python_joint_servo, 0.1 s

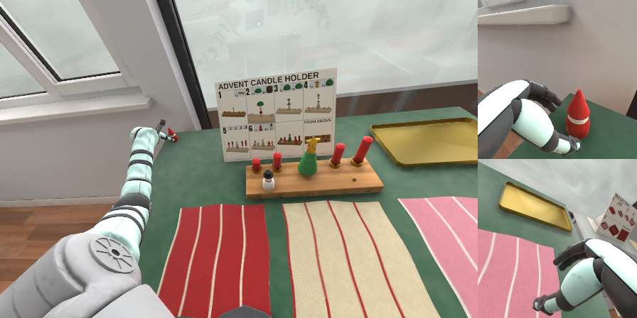R joints 58 91 -41 108 94 -64 64, 564 -347 157, 1 18 -98, 100 -6 0, 54, tips 13 6 105, 18 73 106, 4 73 105. L joints 27 48 43 59 34 -58 77, 501 774 32, 65 1 -76, 1 -100 0, 53, tips 13 -7 105, 18 -73 105, 4 -72 105. Torso joints 158. Base. Head 36 34. Camera 189 53 513, 52 49 -70, 57 -81 -14
right.servo_j([1.007, 1.584, -0.708, 1.886, 1.638, -1.115, 1.109])
right.gripper.move(0.054)
right.move_thumb(0.013, 0.006, 0.105)
right.move_index(0.018, 0.073, 0.106)
right.move_middle(0.004, 0.073, 0.105)
left.servo_j([0.468, 0.841, 0.747, 1.028, 0.585, -1.020, 1.350])
left.gripper.move(0.053)
left.move_thumb(0.013, -0.007, 0.105)
left.move_index(0.018, -0.073, 0.105)
left.move_middle(0.004, -0.072, 0.105)
torso.move(0.158)
base.move(0.000, 0.000, 0.000)
head.move(0.627, 0.593)

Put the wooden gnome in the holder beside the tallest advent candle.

left.servo_j([0.508, 0.845, 0.721, 0.965, 0.553, -0.975, 1.342])
left.move_index(0.018, -0.072, 0.105)
left.move_middle(0.004, -0.071, 0.105)
